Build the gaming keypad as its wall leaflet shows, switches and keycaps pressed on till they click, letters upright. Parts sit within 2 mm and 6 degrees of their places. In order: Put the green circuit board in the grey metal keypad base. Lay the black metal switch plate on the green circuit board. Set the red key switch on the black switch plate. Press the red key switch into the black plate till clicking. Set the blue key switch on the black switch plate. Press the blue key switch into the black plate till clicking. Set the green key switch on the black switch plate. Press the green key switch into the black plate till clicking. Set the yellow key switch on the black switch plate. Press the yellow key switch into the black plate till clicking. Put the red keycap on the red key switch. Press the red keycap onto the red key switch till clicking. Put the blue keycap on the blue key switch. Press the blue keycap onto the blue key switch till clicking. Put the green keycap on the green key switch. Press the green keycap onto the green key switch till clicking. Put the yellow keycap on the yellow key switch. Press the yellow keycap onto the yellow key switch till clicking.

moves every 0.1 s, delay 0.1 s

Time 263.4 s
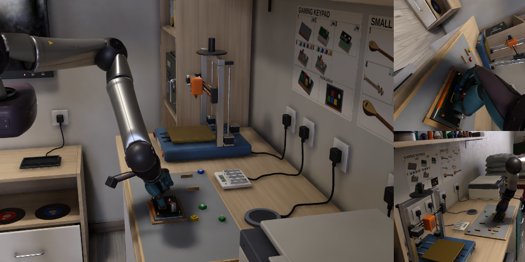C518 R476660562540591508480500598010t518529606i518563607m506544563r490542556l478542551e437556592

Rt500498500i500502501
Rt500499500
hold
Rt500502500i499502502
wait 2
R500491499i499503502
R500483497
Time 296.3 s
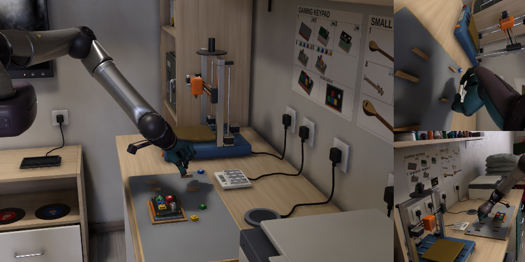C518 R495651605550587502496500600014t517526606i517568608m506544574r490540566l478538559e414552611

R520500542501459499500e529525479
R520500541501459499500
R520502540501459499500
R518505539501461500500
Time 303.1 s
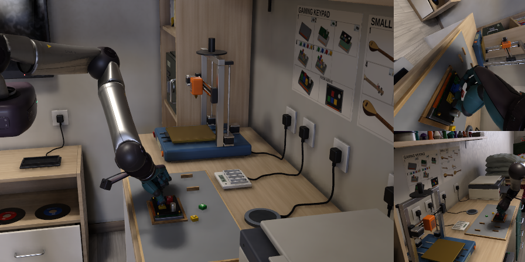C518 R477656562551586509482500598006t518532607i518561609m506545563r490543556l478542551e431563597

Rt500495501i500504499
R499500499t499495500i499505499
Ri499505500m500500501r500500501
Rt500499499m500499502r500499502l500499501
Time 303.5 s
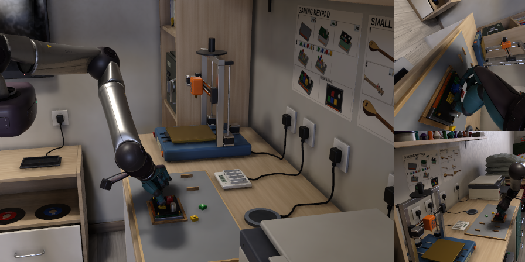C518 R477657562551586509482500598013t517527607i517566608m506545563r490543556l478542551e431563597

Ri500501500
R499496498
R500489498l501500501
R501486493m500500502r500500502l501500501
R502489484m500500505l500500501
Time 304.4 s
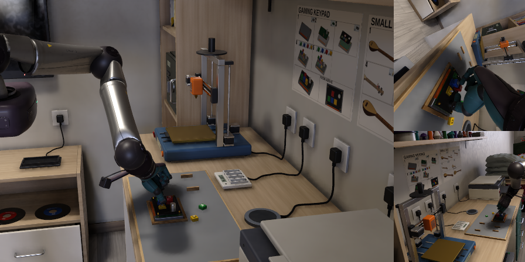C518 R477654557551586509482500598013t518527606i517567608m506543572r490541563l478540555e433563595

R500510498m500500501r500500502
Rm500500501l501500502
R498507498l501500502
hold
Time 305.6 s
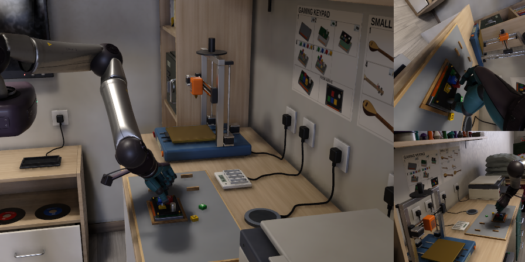C518 R481652557551586503494500600014t518527606i517569610m506543574r490541566l478539559e433560596

R537496510500538501500r500500501e489467514
R539499510500540501500i500499499e489470514
R539500510500540501500e489474511
R540503510501540501500e491478508
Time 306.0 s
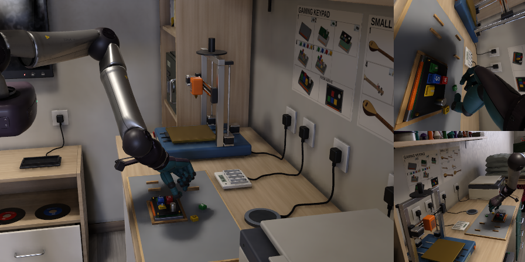C518 R495651560545587480541500591014t518527606i517568608m506543574r490541566l478539559e430547600

R538507509501538501500e494485505
R529515507501530501500
R518520504500519500500
R508517502500510500500
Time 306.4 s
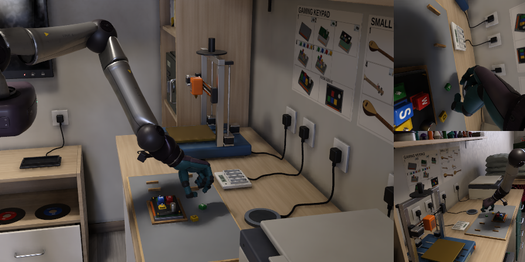C518 R506655562534588466571500571014t518527606i517568608m506543574r490541566l478539559e429544601

hold
hold
hold
hold
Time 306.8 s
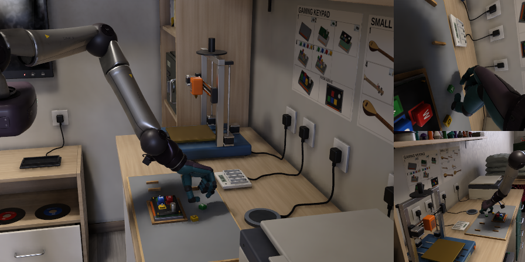C518 R506658562532588465573500568014t518527606i517568608m506543574r490541566l478539559e429546601

R500507498500499500500
R500514498500498500500
R500518498
R500516499
hold
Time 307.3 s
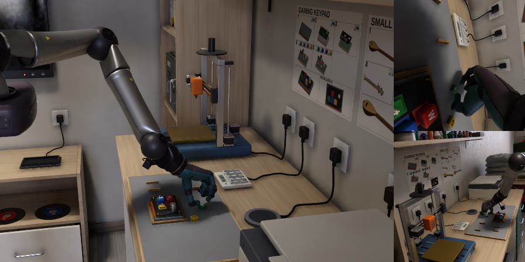C518 R507662562533588465572500569014t518527606i517568608m506543574r490541566l478539559e430551600

R499504499
hold
hold
Rt500504501i501495500
hold
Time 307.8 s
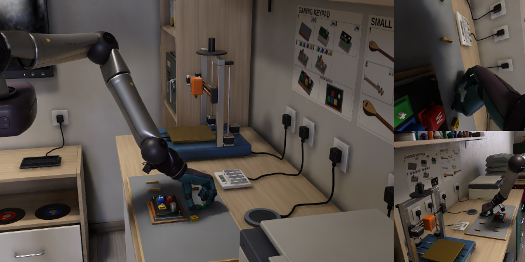C518 R506664562533588465572500569014t518527606i517568608m506543574r490541566l478539559e430552600

Rt500504500i501495500
Ri501495500
Rt500502500i501495500
Rt500498499i500499499
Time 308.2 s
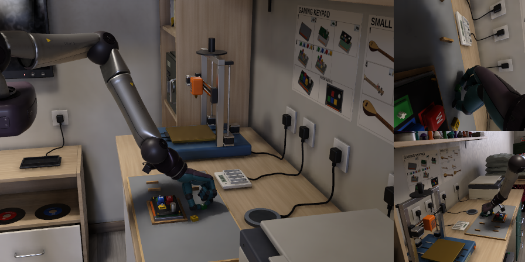C518 R506664562533588465572500569007t518531607i518561608m506543574r490541566l478539559e430552600

Rt500500499i500498498m500500499r500500499l501500499
Rt500504497i500496497m500500497r500500497l501500497
R499498499t500506498
R499490499m500500497r500500497
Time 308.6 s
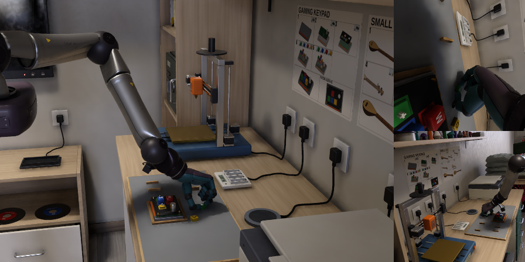C518 R506664562533588465572500569006t518531606i518560607m506543572r490541564l479539558e430552600

R499481499t500505498i501493497m500500497r500500497l501500498e498485503
R497472499500501500500m500500497l501500498e495478506
R492468500500503500500i501493497m500500497r500500497l500500498e490473508
R483467502500508500500m500500497r500500497l500500498
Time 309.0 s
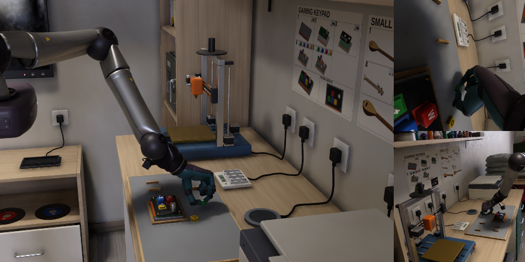C518 R506658562533588465573500569005t518532606i518561608m507544569r490540561l479540555e428545602

R472472503500513500500
R463479504500518500500m500500497r500501497l500501498
R457487504500521500500
R454494505500522500500
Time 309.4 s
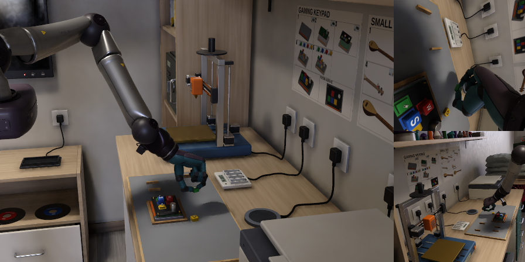C518 R497649563528588461582500557005t518532606i518561608m507544565r490541558l479540553e418537608

R453498505500522500500m500501498r500501499l500501499
R454500505500522500500
R456503504499521500500
R466509503499517500500r499501499l500501499
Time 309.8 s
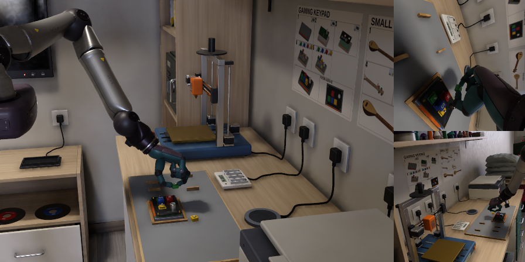C518 R484648565518588456592500538006t518532606i518561608m507544563r490542557l478541552e406537614

R477514501499512500500
R488512500
hold
hold
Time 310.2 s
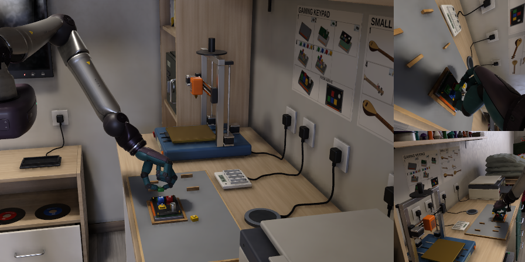C518 R474652566511588453597500523006t518532606i518561608m507545563r489542556l478542551e395542618

hold
R499500499
hold
R499502499501499500500
R499505499501497500500
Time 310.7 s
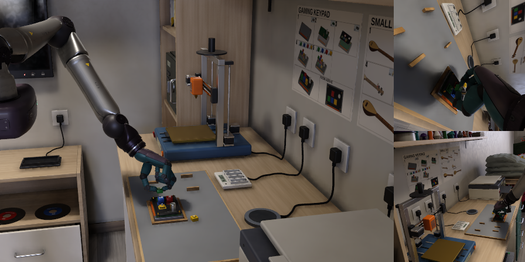C518 R474653566511587453597500522006t518532606i518561608m507545563r489542556l478542551e394542618

R499507498
R499508499
R499507499500499500500
R499507499500499500500
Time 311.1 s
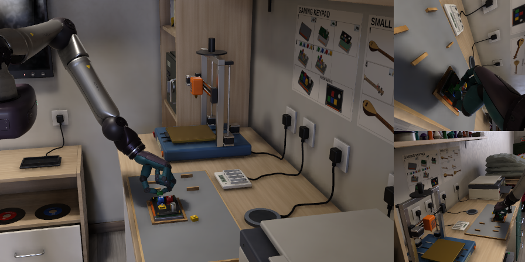C518 R474655565512588454597500525006t518532606i518561608m507545563r489542556l478542551e395545618

R500505499
R500503499
hold
hold
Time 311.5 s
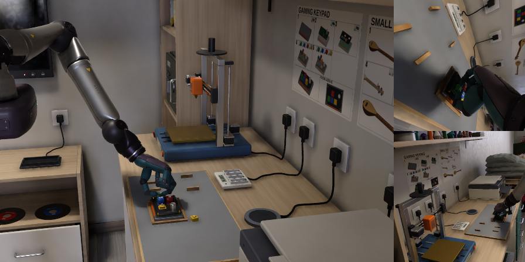C518 R474657566512588454597500526006t518532606i518561608m507545563r489542556l478542551e395546618

Rt500502499i501496499
Rt501500500i500499500
Rt500498500i500502500
Rt500495500i500504499
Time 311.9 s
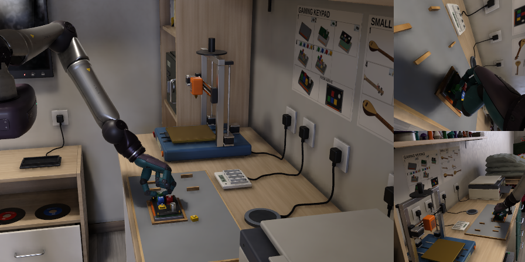C518 R474657566512588454597500526006t518532606i518561608m507545563r489542556l478542551e395546618

R499500499t499495501i499504500
Rt499497500i499504500m500500501
Rm500499505r501498503l500500503
Ri500501500m500500506r500498506l500499504
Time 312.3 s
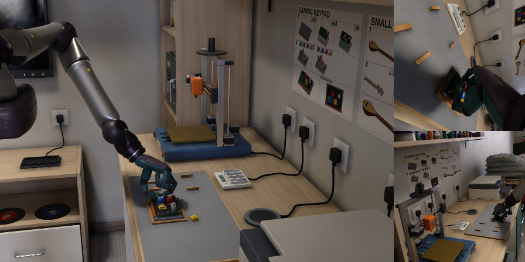C518 R474657566512588454597500526013t517527607i517566608m507545563r489542556l478542551e395546618

R499495499m500500506r500499504l501497506
R498489498m500500506r500500503l501499503
R493486497m500499505r500500502l500500502
R485489495l500500502
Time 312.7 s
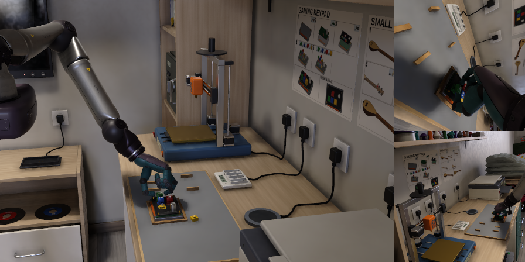C518 R474656566512588454597500526013t517527606i517567608m507544570r490541561l478540556e395545618

R482496494r500500502
R486503495m500500501r500500502
R493508497r500500502l501500501
R498511499r500500502
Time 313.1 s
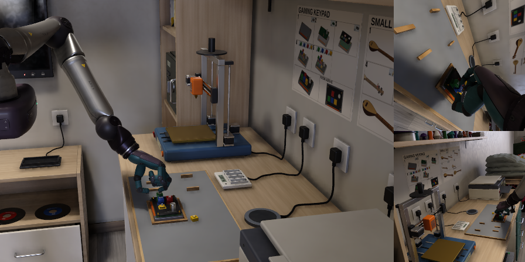C518 R469654564512588454597500526013t517527606i517567608m507543574r490540564l478540558e392544619

R499510499l501499501
Rl500499501
hold
R499507500
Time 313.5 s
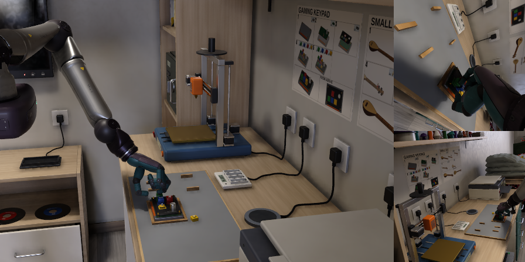C518 R469655564513588454597499525012t517527606i518566606m507543574r490540566l479539559e392546619

Ri499501503
hold
Ri499502504
R499505500t500497500i499506504
R501497498501498502500i498507505
R505488496502495503500i498508505
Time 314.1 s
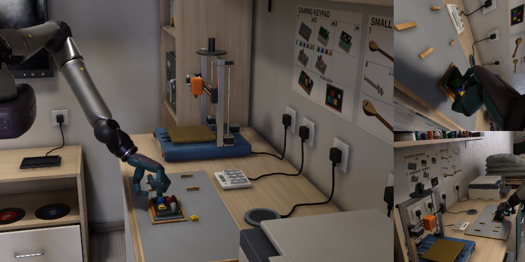C518 R469655564513588454597499526015t517525606i517567606m507543574r490540566l478539560e392545619

R514485490505491503500i498508504
R521485484508486504500
R525491481511483505500i501498498
R527495480513481506500e578479455
